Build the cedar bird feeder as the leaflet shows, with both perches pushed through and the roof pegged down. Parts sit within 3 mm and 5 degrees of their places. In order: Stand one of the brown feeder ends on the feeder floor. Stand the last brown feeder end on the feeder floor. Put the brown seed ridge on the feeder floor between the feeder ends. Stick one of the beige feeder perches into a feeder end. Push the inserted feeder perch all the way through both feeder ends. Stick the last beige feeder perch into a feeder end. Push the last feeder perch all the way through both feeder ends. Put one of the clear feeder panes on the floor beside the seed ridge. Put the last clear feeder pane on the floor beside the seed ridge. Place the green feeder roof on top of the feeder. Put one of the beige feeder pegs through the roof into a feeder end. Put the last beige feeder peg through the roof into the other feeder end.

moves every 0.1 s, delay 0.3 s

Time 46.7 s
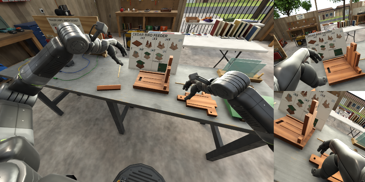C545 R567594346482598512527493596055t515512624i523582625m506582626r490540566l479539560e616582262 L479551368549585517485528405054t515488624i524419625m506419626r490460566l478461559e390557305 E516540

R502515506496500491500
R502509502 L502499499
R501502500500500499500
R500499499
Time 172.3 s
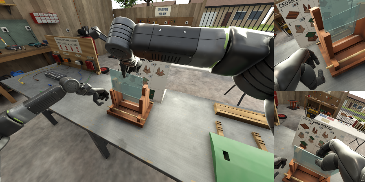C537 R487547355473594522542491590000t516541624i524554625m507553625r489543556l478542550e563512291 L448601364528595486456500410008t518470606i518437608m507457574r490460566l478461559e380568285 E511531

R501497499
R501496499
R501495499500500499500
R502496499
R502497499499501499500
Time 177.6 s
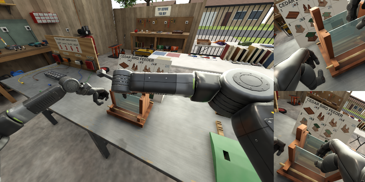C537 R486579355478595520540490591007t515536624i524559625m506558626r490543556l478541551e563533299 L448601364528595486456500410008t518470606i518437608m507457574r490460566l478461559e380568285 E511531

Rr500500502l501499503
hold
hold
R500491499r500500502l500500502
R500482499r500500502
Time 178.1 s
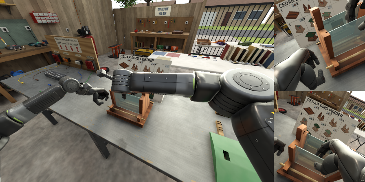C537 R485579355478595520540490591019t515530624i524564625m506564626r490541562l478539556e563533299 L448601364528595487456500410008t518470606i518437608m507457574r490460566l478461559e380568285 E511531

R500472499
R501467499r500499501
R501464500
R501469499r500499501e495483495
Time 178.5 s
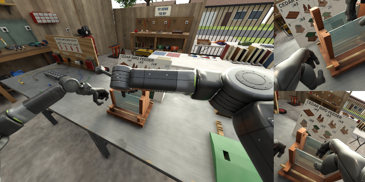C537 R485575355478595520540490591019t515530624i524564625m506564626r490541565l478539559e562532299 L448601364528595486456500410008t518470606i518437608m507457574r490460566l478461559e380568285 E511531

R501480499e496487496
Re497496499
hold
hold
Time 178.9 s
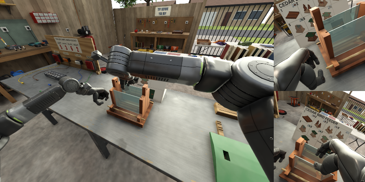C537 R485562355478595520540490591019t515530624i524564625m506565626r490540566l478539560e562525297 L448601364528595486456500410008t518470606i518437608m507457574r490460566l478461559e380568285 E511531

hold
hold
Rt500498501i500502501m500499499
Rt500490502i499512502m500491493
R501498499t499475502i496527502m499481476
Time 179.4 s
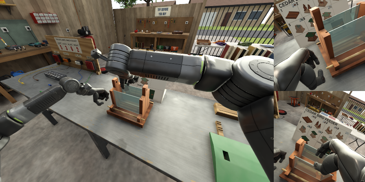C537 R485562355478595520540490591019t515530624i524564625m506565626r490540566l478539560e561525297 L448601364528595486456500410008t518470606i518437608m507457574r490460566l478461559e380568285 E511531

Rt500465500i493535499m500482462
Rt500467497i494530496m500490461
Ri495517496m501497476
Ri497506498m501499490
Rm501499494
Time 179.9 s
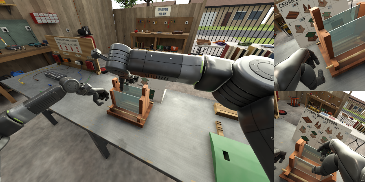C537 R485561356478595520540490591045t514508627i521589628m505546603r490540566l478539560e561525297 L448601364528595486456500410008t518470606i518437608m507457574r490460566l478461559e380568285 E511531

Rm500500495
R502490498500500501500t500505501i499494501 L501489499499500500500t499505500i499495500
R505475496501500502500t500511502i500489502 L501473499498499500500t499511501i499489500
R510463494501500502500t500513501i500487501e506480492 L502456499497498499500t498516502i498484501
